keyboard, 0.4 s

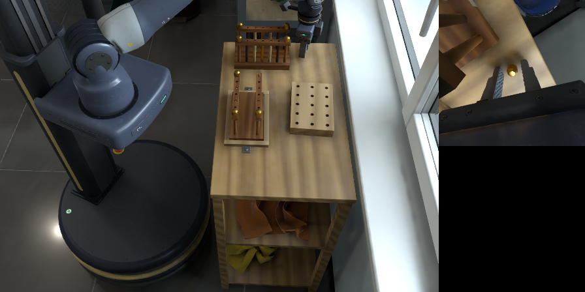R 238 980 1111, 0 100 0, 34 0 94, 32. Base. Camera 992, -3 80 60, 100 4 0

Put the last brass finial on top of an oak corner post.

> x32
